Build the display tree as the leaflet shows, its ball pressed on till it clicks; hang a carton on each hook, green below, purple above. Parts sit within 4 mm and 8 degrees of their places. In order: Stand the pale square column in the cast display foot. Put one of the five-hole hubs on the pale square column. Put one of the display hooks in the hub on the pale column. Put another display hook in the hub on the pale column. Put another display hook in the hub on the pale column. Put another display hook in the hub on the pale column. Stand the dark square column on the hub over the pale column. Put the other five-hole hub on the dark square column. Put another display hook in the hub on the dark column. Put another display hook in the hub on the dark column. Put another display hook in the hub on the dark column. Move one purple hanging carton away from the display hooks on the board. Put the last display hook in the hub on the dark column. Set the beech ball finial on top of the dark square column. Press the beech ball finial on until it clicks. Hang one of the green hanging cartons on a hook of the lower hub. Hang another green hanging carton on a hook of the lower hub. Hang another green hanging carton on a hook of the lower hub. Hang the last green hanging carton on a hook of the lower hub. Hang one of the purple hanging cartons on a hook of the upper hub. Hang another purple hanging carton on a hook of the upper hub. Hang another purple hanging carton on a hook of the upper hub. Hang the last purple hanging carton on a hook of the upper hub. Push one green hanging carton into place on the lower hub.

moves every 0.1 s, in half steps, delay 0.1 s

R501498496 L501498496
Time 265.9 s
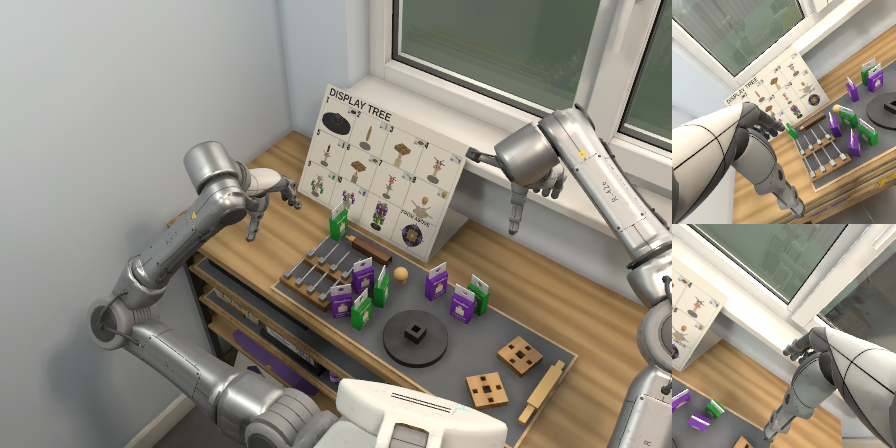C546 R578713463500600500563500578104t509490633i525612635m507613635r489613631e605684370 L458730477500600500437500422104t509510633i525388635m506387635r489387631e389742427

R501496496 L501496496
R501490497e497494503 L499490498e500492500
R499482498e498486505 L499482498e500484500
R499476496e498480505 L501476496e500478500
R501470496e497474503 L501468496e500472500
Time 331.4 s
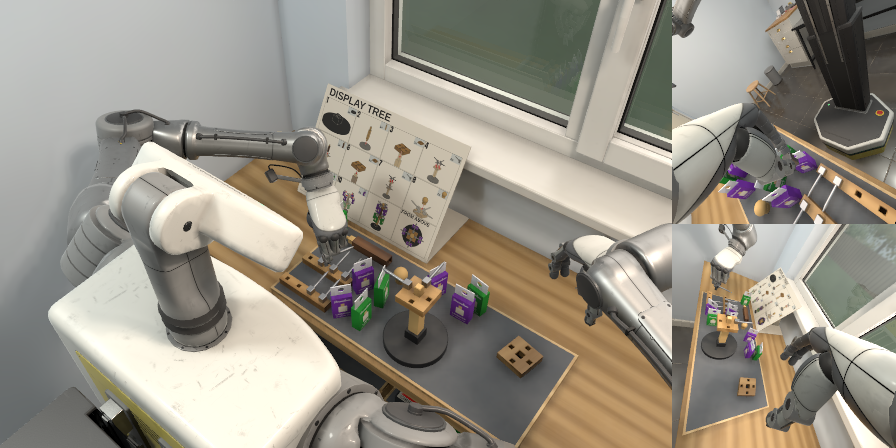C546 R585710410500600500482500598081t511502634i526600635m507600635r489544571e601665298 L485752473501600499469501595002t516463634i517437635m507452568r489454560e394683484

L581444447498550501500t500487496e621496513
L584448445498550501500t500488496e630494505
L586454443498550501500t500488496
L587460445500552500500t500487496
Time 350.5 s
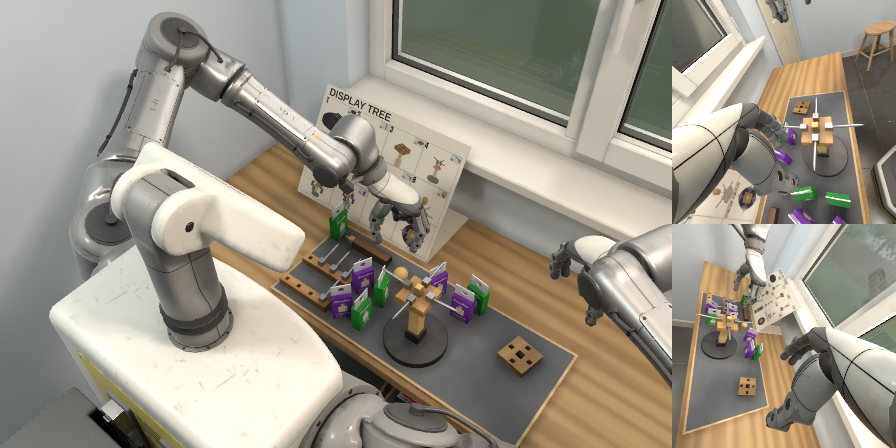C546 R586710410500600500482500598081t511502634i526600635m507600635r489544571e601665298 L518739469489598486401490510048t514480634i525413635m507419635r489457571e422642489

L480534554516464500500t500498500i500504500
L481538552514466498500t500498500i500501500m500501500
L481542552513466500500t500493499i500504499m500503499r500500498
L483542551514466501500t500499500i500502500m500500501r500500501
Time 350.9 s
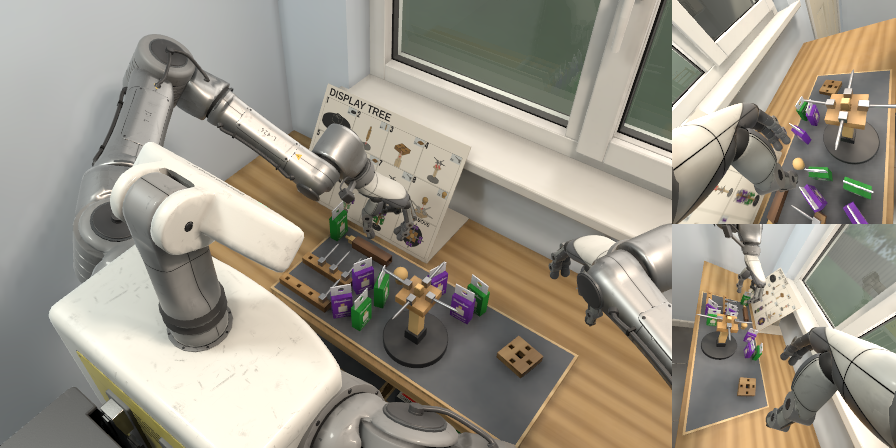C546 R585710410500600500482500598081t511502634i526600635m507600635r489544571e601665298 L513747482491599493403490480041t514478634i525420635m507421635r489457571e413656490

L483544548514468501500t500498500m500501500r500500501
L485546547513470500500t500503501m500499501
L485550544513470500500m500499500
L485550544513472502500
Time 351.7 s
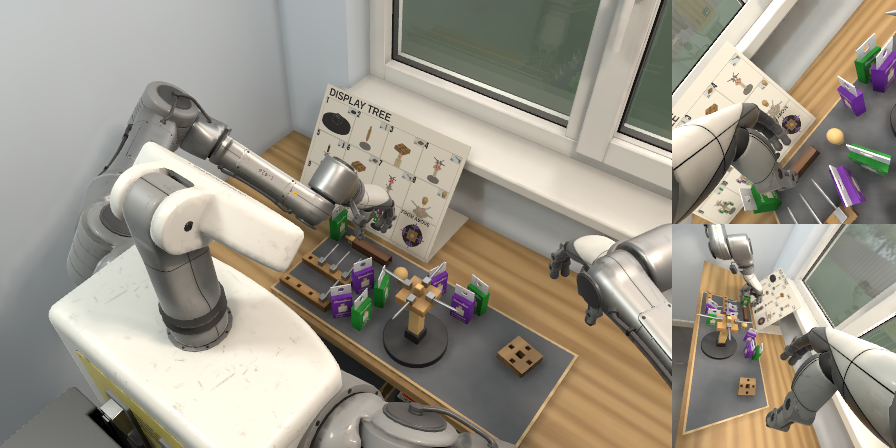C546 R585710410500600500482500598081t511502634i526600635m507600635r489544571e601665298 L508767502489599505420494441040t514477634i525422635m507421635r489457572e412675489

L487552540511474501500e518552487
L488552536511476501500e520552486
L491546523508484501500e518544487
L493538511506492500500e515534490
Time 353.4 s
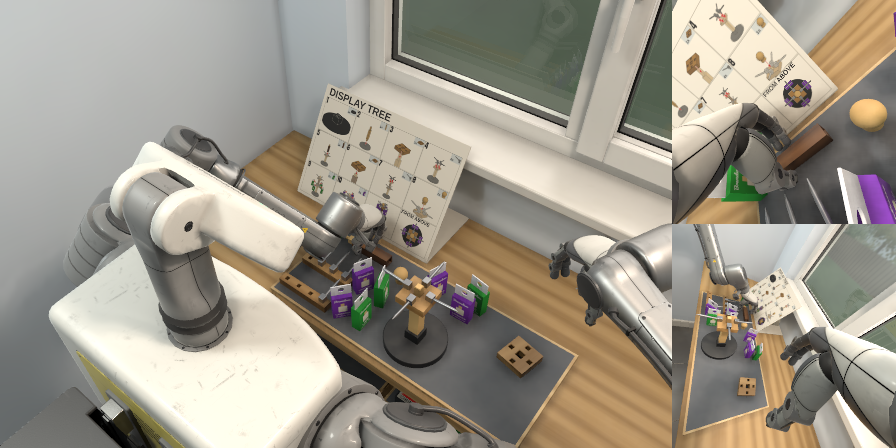C546 R585710410500600500482500598081t511502634i526600635m507600635r489544571e601665298 L505791512487598511435500424040t514477634i525422635m507421635r489457572e418695483

L497498500
hold
Lt500497500i500501500m500502500
Lt501494500i500504500m500505500
Li500504500m500505500
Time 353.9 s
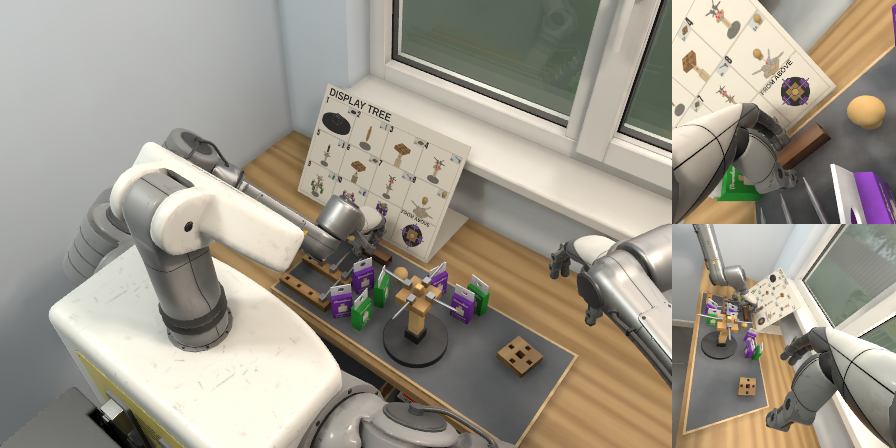C546 R585710410500600500482500598081t511502634i526600635m507600635r489544571e601665298 L505791512487598512435500424036t514475634i525423635m507423635r489457572e418695483

Lt501495500i500504500m500505500
Lt501495500i500504500m500505500
Li500504500m500505500
Lt501496500i500504500m500505500
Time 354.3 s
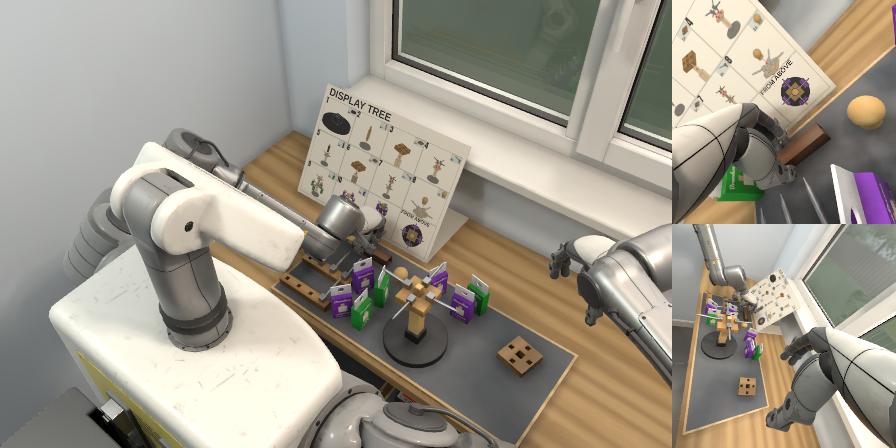C546 R585710410500600500482500598081t511502634i526600635m507600635r489544571e601665298 L505791512487598512435500424025t515469634i525428635m507429635r489457572e418695483

Lt500498500i500504500m500505500
Lt500501500i500504500m500500499
Li500502500
Lt501487497i500503499m500506498r500500499
Lt503476492i499508497m499512496r500500497
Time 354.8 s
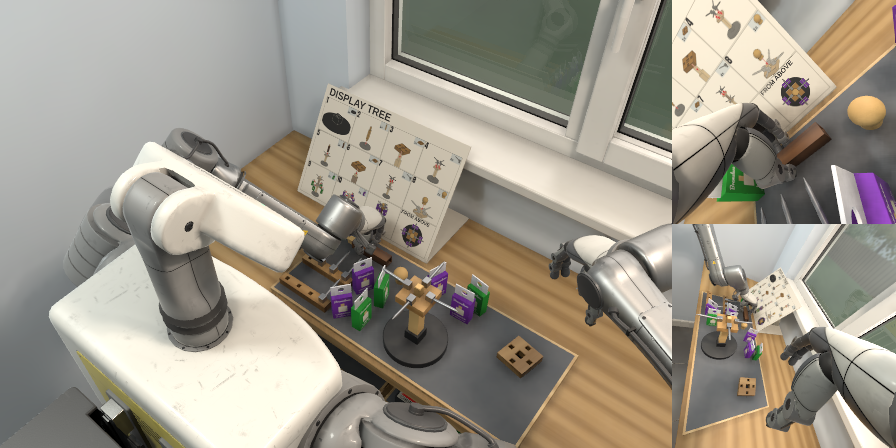C546 R585710410500600500482500598081t511502634i526600635m507600635r489544571e601665298 L505791512487598512435500424023t515470635i526431636m507430635r489457572e418695483

L497494497t504469489i498512496m499515495
L499468490506504500500t503471489i498513496m499515494r500500497
L504438481514508501500t503473490r500500497e495466512
L510414465523516502500t503473489r500500497e497458515
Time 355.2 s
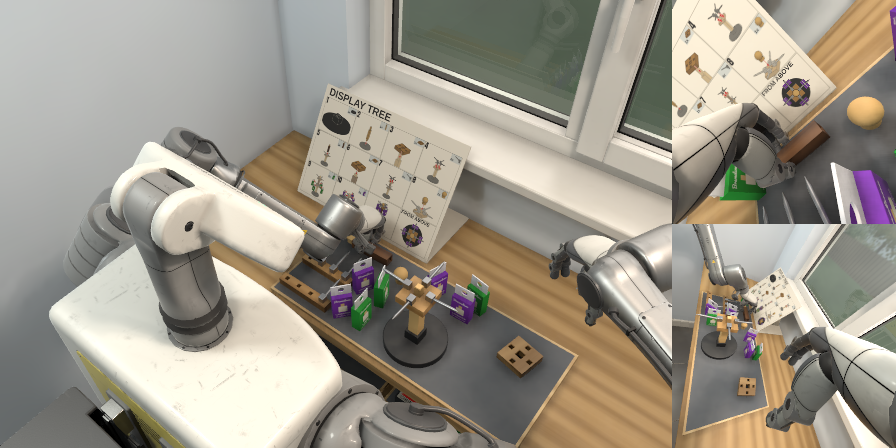C546 R585710410500600500482500598081t511502634i526600635m507600635r489544571e601665298 L505788511487598513435501424018t516466634i525431635m507432635r489457568e417694483

L511402451529522504500t503473489r500500497e498462513
L513400444534524503500t503473489r500499497e502464512
L514400446534524503500t503473490r500499497
L516400445535526504500t502473490m499515493r500499497
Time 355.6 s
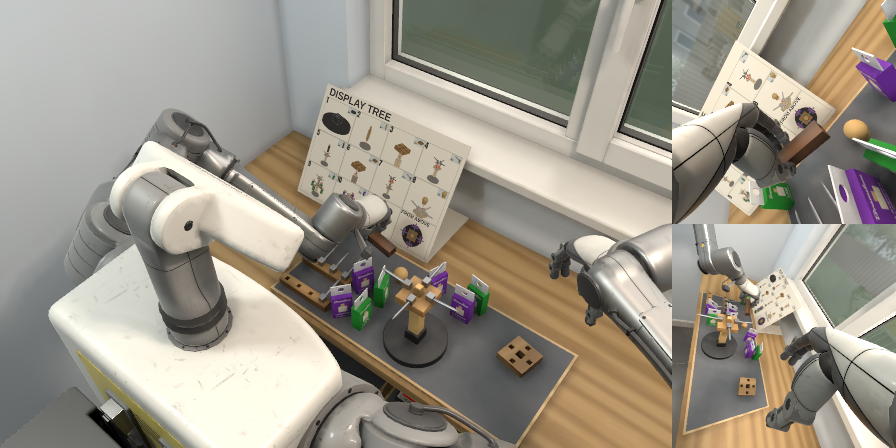C546 R585710410500600500482500598081t511502634i526600635m507600635r489544571e601665298 L508768503489593535424515436018t516466634i526432635m507432635r489456565e415685486

L516402445536526506500t502473490e518468509
L515404440538528505500t502473490r500499498e526468506
L515408435542530504500t502473490e532474504
L516416429548532504500t502473490r500498499e538484502
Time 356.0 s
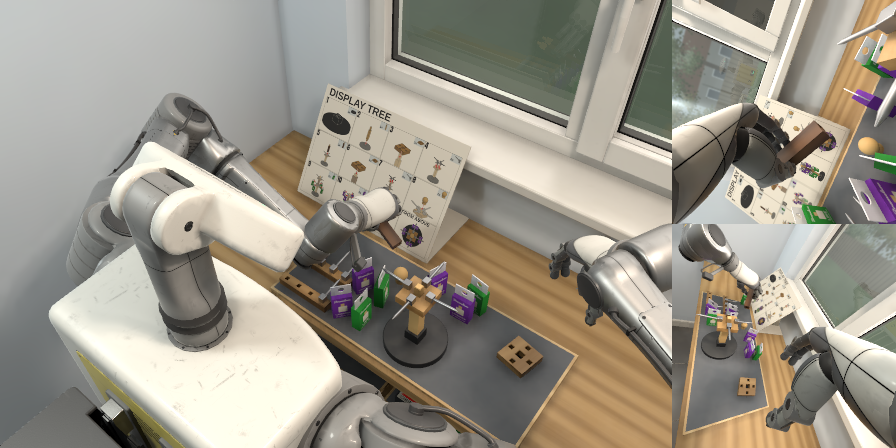C546 R585710410500600500482500598081t511502634i526600635m507600635r489544571e601665298 L512744491498577564412529462018t516466634i526432635m506432635r489455561e419677488

L518424425552534506500t502473490e547488500
L519434424552536506500t502473490e551486499
L519444424554538504500t502473490e550488497
L519462426554536504500t502473490e554496493
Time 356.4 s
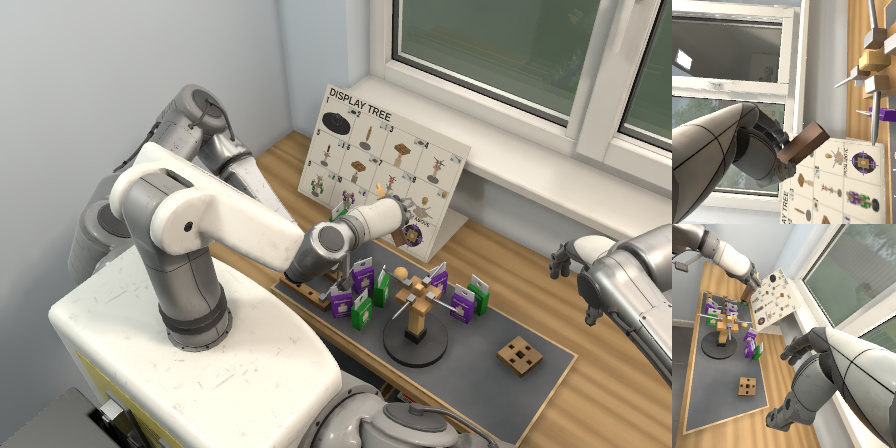C546 R585710410500600500482500598081t511502634i526600635m507600635r489544571e601665298 L516729478513553584406534494018t516466634i526432635m506432635r489453560e426675488

L519478426554536504500t502473490e556498492
L517494428554538504500t502473490e551506489
L516508429554538504500t502473490e534524487
L517520430552538506500t502473490e531530484
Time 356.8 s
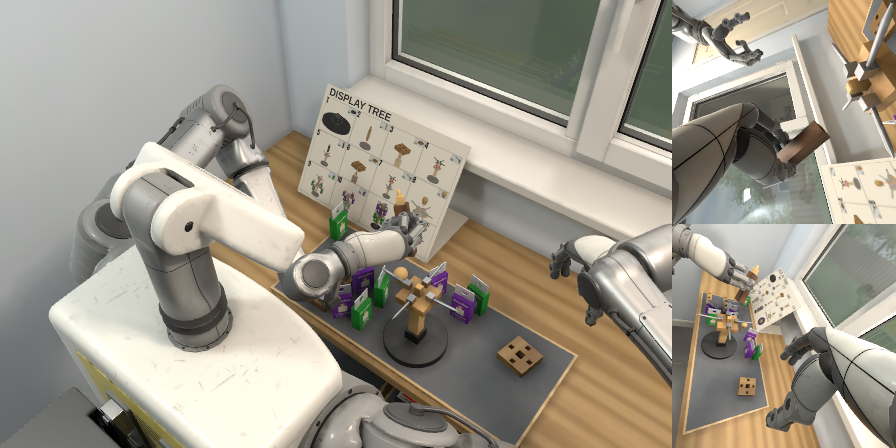C546 R586710410500600500482500598081t511502634i526600635m507600635r489544571e601665298 L522722462537518591409526532018t516466634i526432635m506432635r489453560e437675486

L517530433552536506500t502473490e520536486
L513538444544530505500t502473490e517534486
L509544458532524504500t502473490e509530489
L505528478518514503500t502473490e502520493
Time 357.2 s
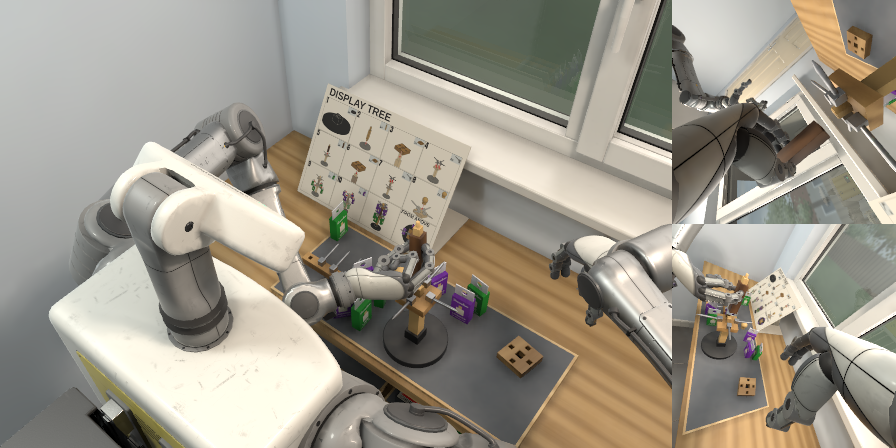C546 R586710410500600500482500598081t511502634i526600635m507600635r489544571e601665298 L527726448558488580420505559018t516466634i526432635m506432635r489453560e442683483

L499510493t501473490e500508497
Lt501473490
Lt501473490
Lt501473490
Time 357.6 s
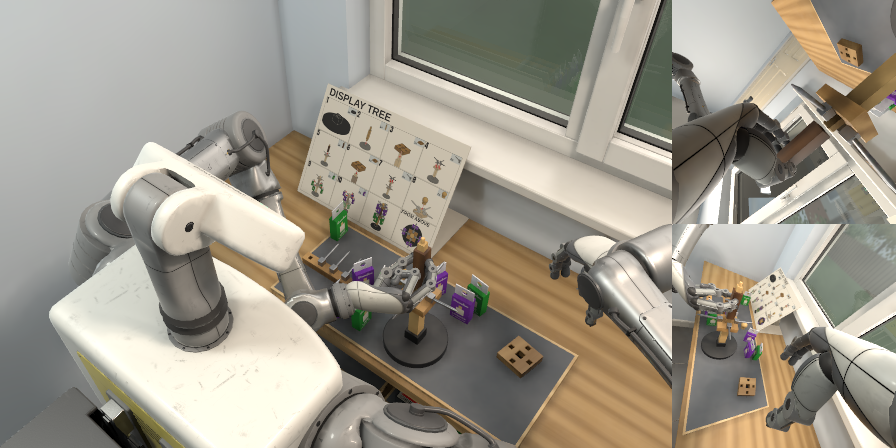C546 R585710410500600500482500598081t511502634i526600635m507600635r489544571e601665298 L528730445563482575423499564018t516466634i526432635m506432635r489453560e443686482

Lt501473490
Lt501473490
L497502500501504502500t501473490
L497504503503506503500t501473490i498513495m500515493
L497506503t501473490
L497510500501504502500t501473490e487508500
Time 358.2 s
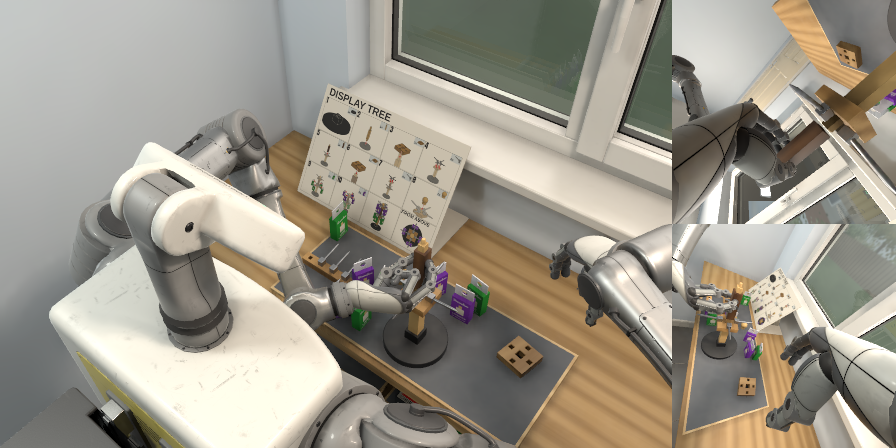C546 R586710410500600500482500598081t511502634i526600635m507600635r489544571e601665298 L528731445565482574425498566018t516466634i525432635m507432635r489453560e442684483

L497514500t501473490e482516500
L496518501t501473490i498512496e483524496
L497522500t501473490
L496524498t501473490
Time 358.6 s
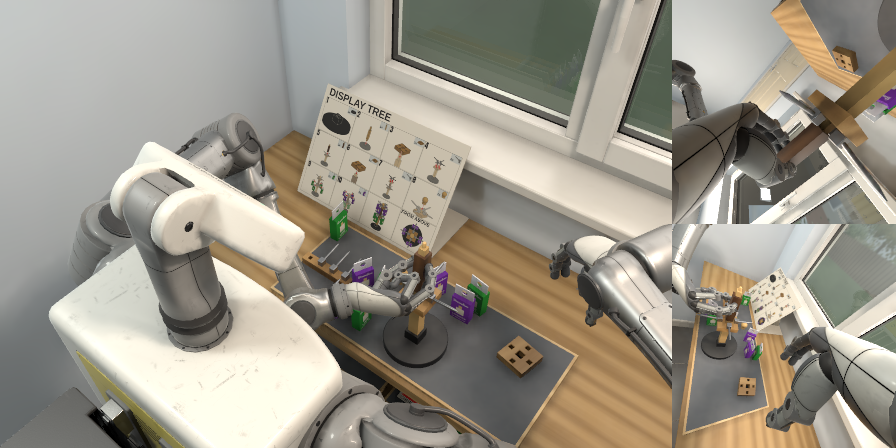C546 R585710410500600500482500598081t511502634i526600635m507600635r489544571e601665298 L528735445566483573426497567018t516466634i525432635m507432635r489453560e439689482

L497516500t501473490
Lt501473490
Lt501473490
Lt501473490
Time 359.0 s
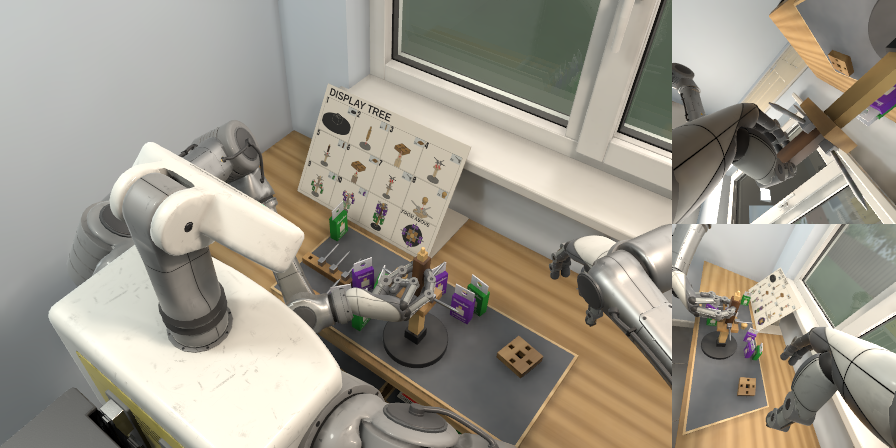C546 R585710410500600500482500598081t511502634i526600635m507600635r489544571e601665298 L528737445567482573426497567018t516467634i525432635m507432635r489453560e439690482

R497504503 Lt500479493i499509497m499511495
R496526508500496500500 L497500500t500493498i500503499m500504498
R494552518500490500500 Lt500501500i500499500m500499500
R495578528500484500500 L499498498
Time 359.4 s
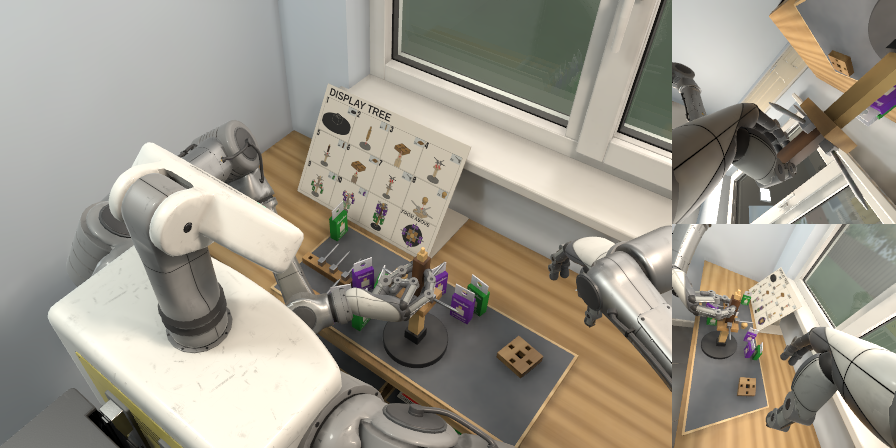C546 R585713410500600500480500598081t511502634i526600635m507600635r489544571e601667299 L528737445567482573426497567019t516467634i525432635m507432635r489453560e439690482

R494596534500482500500 Li500499500m500499500
R493606535499480498500 Lt500500499i500499500m500499500
R490606535500480497500 L495500497t500502500i500497500m500497500
R490604535502480499500 L480504480t499507500i500493500m500493500r500501503
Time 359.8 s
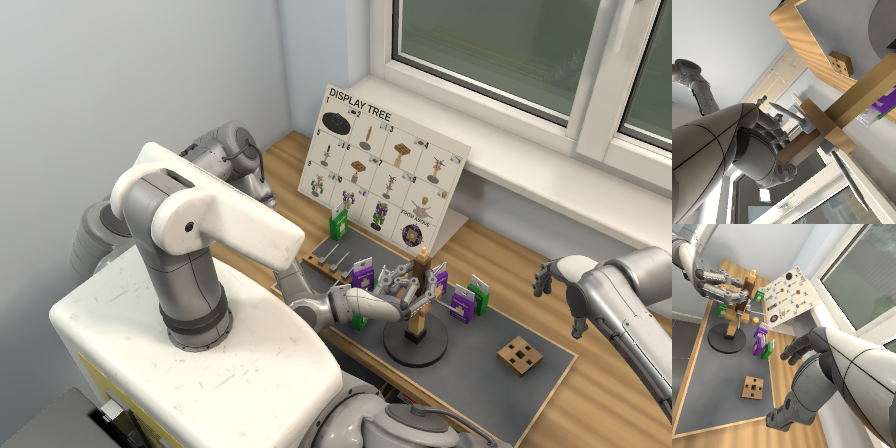C546 R585733417499600499468501595081t511502634i526600635m507600635r489544571e600679307 L528737445567483573426497567023t515469634i525430635m507430635r489453560e439690482

R492604533502480499500e487554553 L464506467498500501500t499509500i500491500m500492500r500501506e495518494
R493604535502480499500 L452498478489500509500t499506500i500494500
R493604535502480499500 L446486501479498518500r500501506
R491604536502480499500 L446470535466498528500r500502505e410432537
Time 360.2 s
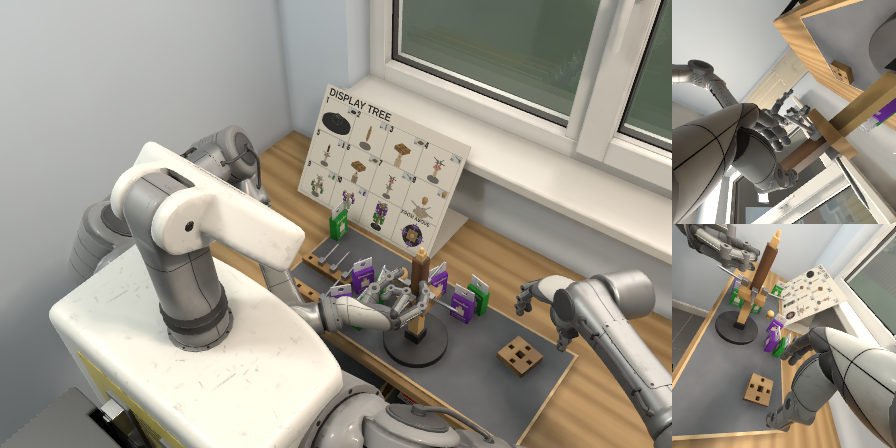C546 R584756425500600499453500589081t511502634i526600635m507600635r489544571e598691318 L522738441567487573426497567039t514477634i525421635m507422635r489454566e436692482

R492602533502480499500 L448458562457498536500r500502504e390386543
R494592526500484497500 L448452575453498540500
R496576517500490497500 L451450575453498540500
R498542507 L454450573453498540500r500500501
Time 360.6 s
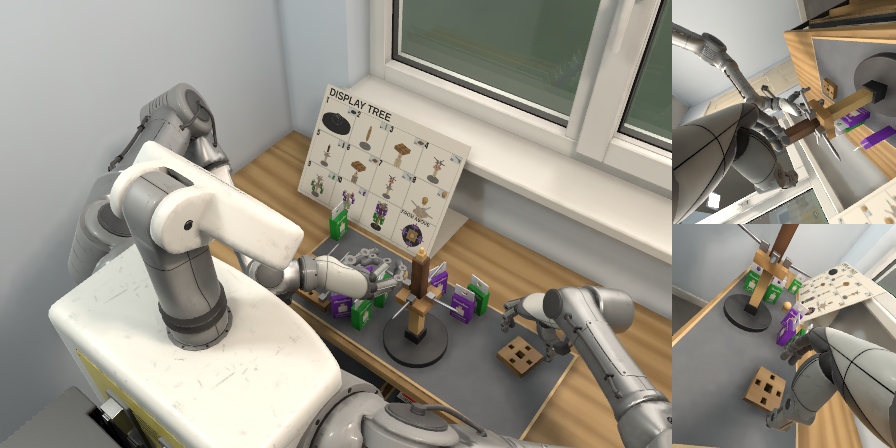C546 R582780433500600499440501580081t511502634i526600635m507600635r489544571e591704332 L509731454563532571425498567040t514477634i525421635m507422635r489456571e409662490

L456452574451498541500e395354479
R497498497502500499500 L455452577451498541500e406374467
L455452580451498541500
L456454582451498541500
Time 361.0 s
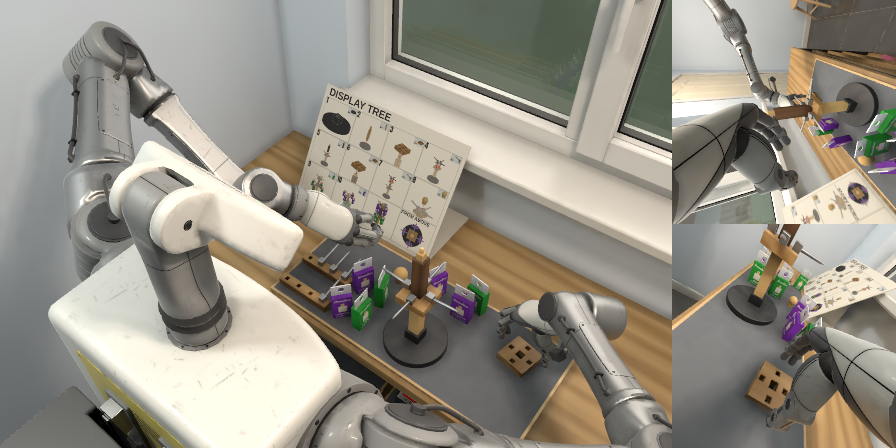C546 R582784433500600499440501580081t511502634i526600635m507600635r489544571e590706333 L500724468549567556425499566040t514477634i525421635m507422635r489456571e392640485

L459454582451498541500
R502498499 L460456583451496541500e517448489
L460458583452496543500e528480502
L461462580457498542500e540502513
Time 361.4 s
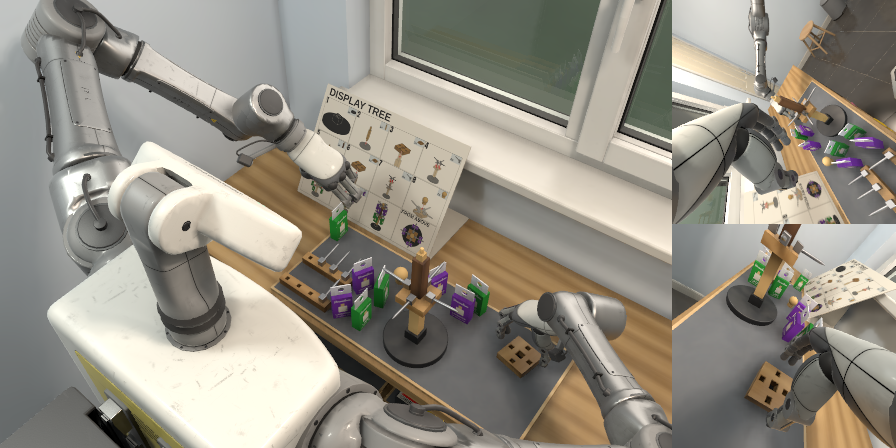C546 R582784433500600500440501580081t511502634i526600635m507600635r489544571e590706333 L489716483525593526424502566040t514477634i525421635m507422635r489456572e386625480

L467468570463498537500e547510518
L481480540478498524500e537512516
hold
hold
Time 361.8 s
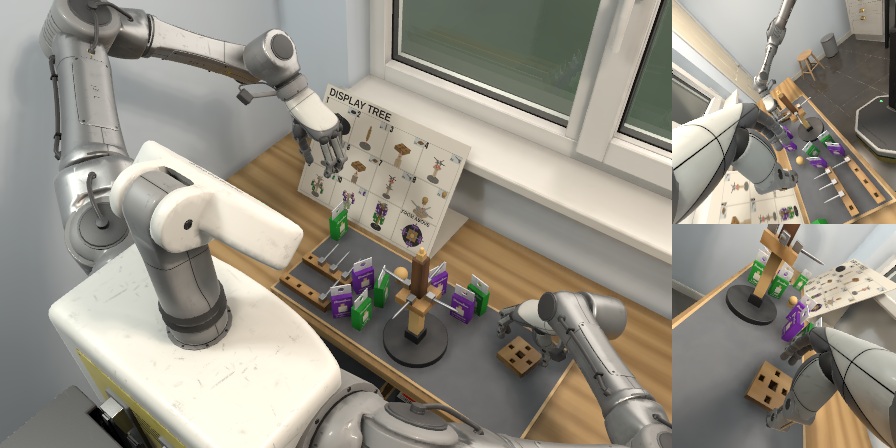C546 R582784434500600499440501580081t511502634i526600635m507600635r489544571e590705332 L482710496501600500424501564040t514477634i525421635m507422635r489456572e392626482

L500498497
hold
hold
hold
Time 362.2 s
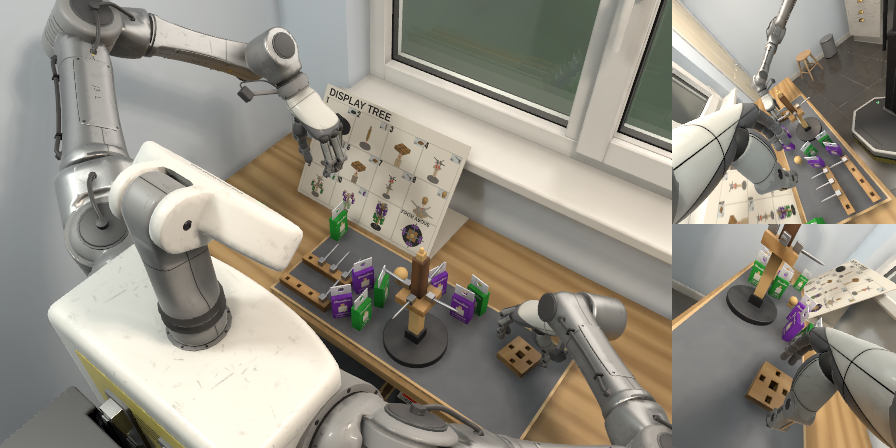C546 R582784433500600500440501580081t511502634i526600635m507600635r489544571e590705332 L481710496500600500423500564040t514477634i525421635m507422635r489456572e393626482

hold
L500498497
hold
hold
L500498497
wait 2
R499514498
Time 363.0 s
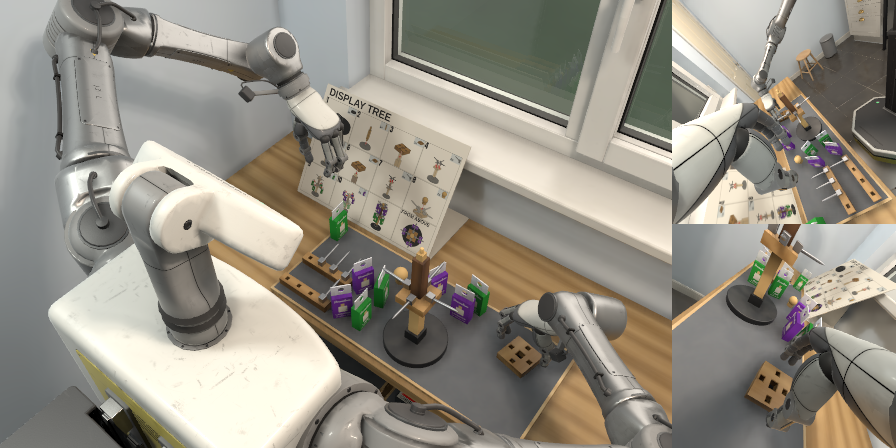C546 R582784433500600500440501580081t511502634i526600635m507600635r489544571e590705332 L482710496500600500423500564040t514477634i525421635m507422635r489456572e393626482

R499530498502498499500
R497532497
R497526497
R497516497
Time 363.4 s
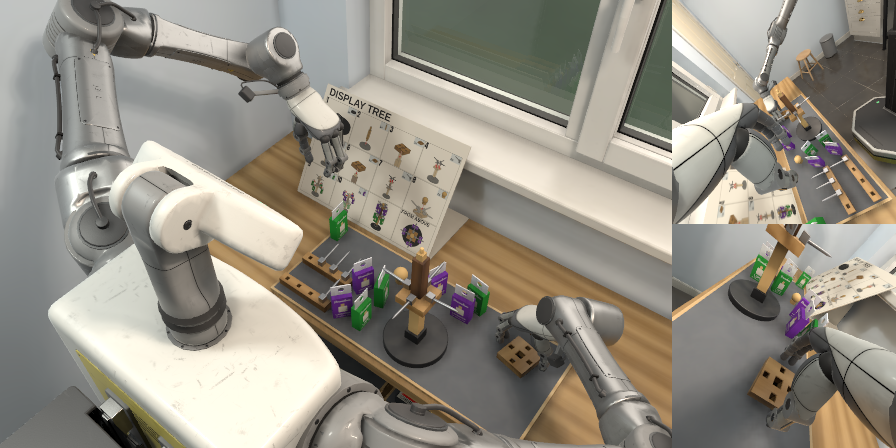C546 R582789434501600500439500579081t511502634i526600635m507600635r489544571e588708334 L482710496500600500423500564040t514477634i525421635m507422635r489456572e393626482

hold
hold
hold
Rt501504500i499496500m500496500
Rt501506500i499495500m500495500
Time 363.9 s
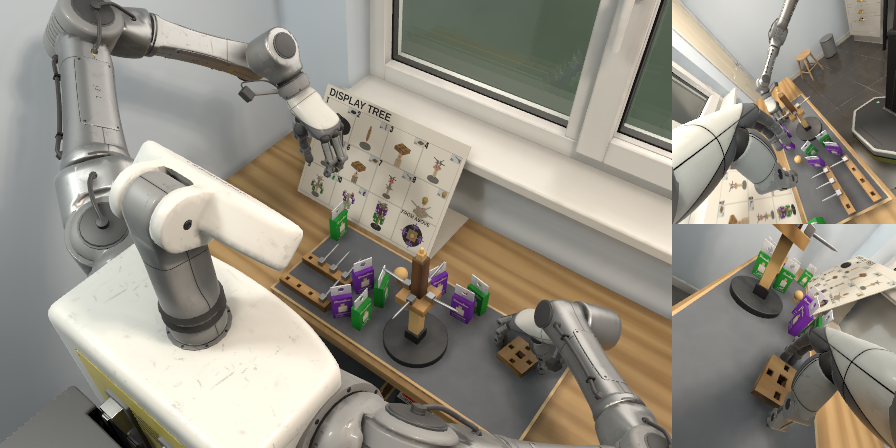C546 R582791433501600500439500579081t511502634i526599635m507600635r489544571e588709334 L482710496500600500423500564040t514477634i525421635m507422635r489456572e393626482

Rt501506500i500495500m500495500
Rt501506500i500495500m500495500
Rt501505500i500495500m500495500
Rt501505500i500495500m500495500
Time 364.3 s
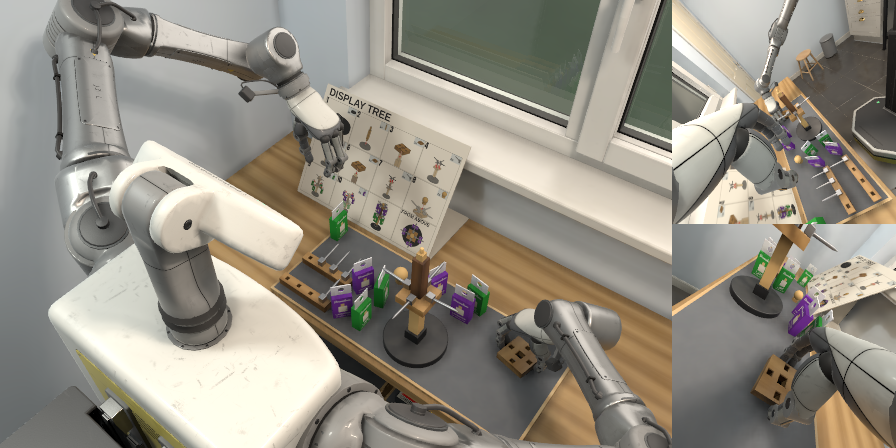C546 R582791433501600500439500579065t512510634i525592635m507592635r489544571e588709334 L482710496500600500423500564040t514477634i525421635m507422635r489456572e393626482

Rt501505500i500495500m500495500
Rt500502500i500499500m500499500
Rt500510500i500496500m500497500r500500499
Rt501519499i499492500m499493499r500500497
Rt502524497i499489499m499490498
Rt501522497r500500497
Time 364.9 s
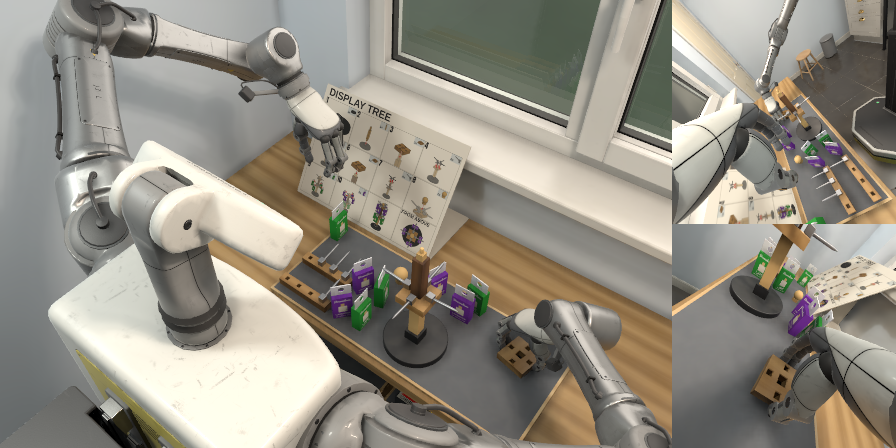C546 R582791433501600500439500579062t512512634i526590635m507590635r489544570e588709334 L482710496500600500423500564040t514477634i525421635m507422635r489456572e393626482

R497482500t501523497i499488499m500488498r500500497
R493454501t501522497r500500497
R484426503t501522497r500500497
R473408505500498500500t501522497r500501497e524458498
